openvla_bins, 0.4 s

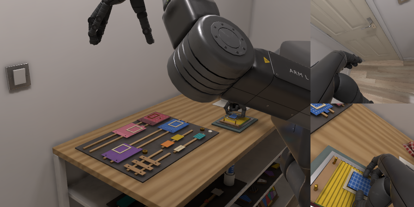R 391 67 1611, -9 97 24, -76 -22 61, 18, tips 17 23 107, 17 69 108, 6 44 64, -10 41 58, -21 41 53. L -70 -143 710, 0 94 35, 100 3 -8, 96, tips 15 12 123, 21 -106 124, 4 -106 125, -13 -107 122, -28 -104 102. Base. Camera 646, 0 -94 -35

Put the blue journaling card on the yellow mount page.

128 131 130 127 126 129 9 128 128 128 128 128 128 128 128 128 128 128 128 128 128 128 128 128 128 128 128 128 255 128 128 128 128 128 128 128 128 128 128 128 128 128 128 128 128 128 128
